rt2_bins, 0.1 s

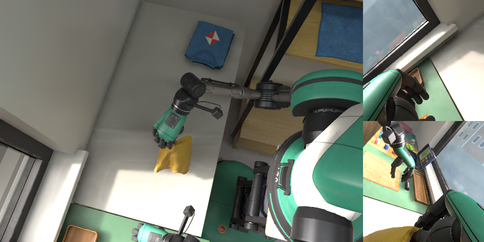R 406 -56 271, 9 23 -97, 35 90 25, 0, tips 16 36 125, 21 50 125, 4 49 126, -12 47 122, -27 49 109. L 405 215 161, 13 0 -99, -99 1 -13, 28, tips 15 -25 124, 21 -68 126, 4 -68 125, -12 -69 122, -27 -70 110. Base. Camera 309 172 1199, 8 -32 -94, -97 -24 0

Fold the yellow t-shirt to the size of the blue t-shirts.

0 128 128 128 128 128 128 255 128 128 128 128 128 128 128 128 128 128 128 128 128 128 128 128 128 128 128 128 128 181 128 128 128 128 128 128 128 128 128 128 128 128 128 128 128 131 127 128
